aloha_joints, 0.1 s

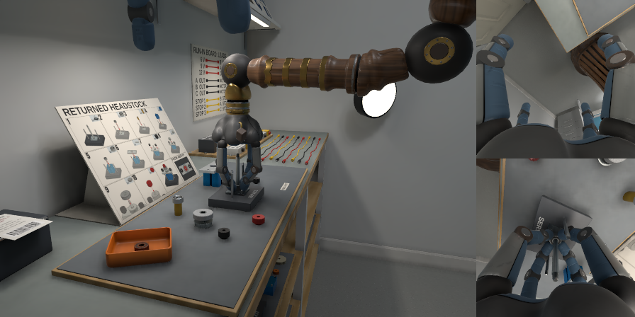R joints 9 2 9 90 0 -92 14, 533 -386 63, 0 1 -100, 84 -54 0, 20, tips 0 -20 178, 20 0 179, 0 20 179, -20 0 179. L joints -66 62 96 120 -63 -99 37, 559 205 368, 0 0 -100, 0 -100 0, 195, tips 0 110 179, 110 0 179, 0 -110 179, -110 0 179. Torso joints 681. Base. Camera 412 435 322, 14 -96 -23, -99 -15 0
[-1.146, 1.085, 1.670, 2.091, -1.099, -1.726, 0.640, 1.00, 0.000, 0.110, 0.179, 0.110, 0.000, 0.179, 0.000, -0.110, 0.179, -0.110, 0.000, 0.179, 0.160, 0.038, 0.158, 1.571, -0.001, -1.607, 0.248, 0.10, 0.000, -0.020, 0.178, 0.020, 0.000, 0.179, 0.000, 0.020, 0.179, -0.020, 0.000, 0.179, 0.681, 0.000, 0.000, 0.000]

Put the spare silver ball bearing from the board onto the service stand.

[-1.146, 1.085, 1.669, 2.091, -1.099, -1.726, 0.640, 1.00, 0.000, 0.110, 0.179, 0.110, 0.000, 0.179, 0.000, -0.110, 0.179, -0.110, 0.000, 0.179, 0.160, 0.037, 0.158, 1.571, -0.001, -1.606, 0.248, 0.13, 0.000, -0.023, 0.179, 0.023, 0.000, 0.179, 0.000, 0.023, 0.179, -0.023, 0.000, 0.179, 0.681, 0.000, 0.000, 0.000]
